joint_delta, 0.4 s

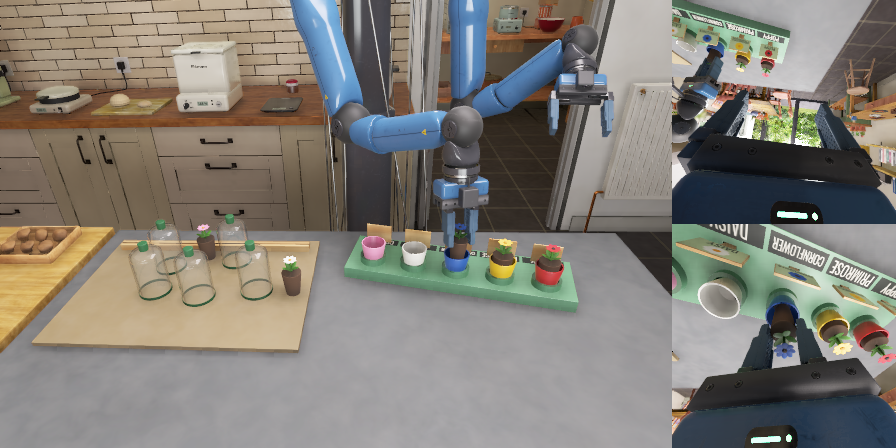R joints -24 19 89 -5 -99 28, 546 -34 998, 18 -2 -98, 9 100 -1, 34. L joints 32 -2 135 42 -101 -42, 462 283 1161, 64 -37 -67, 50 87 0, 94. Torso joints 824. Base. Camera 1232 -470 1487, -84 22 -50, 27 96 -4

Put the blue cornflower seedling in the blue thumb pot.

R500493474501533503499 B500500500
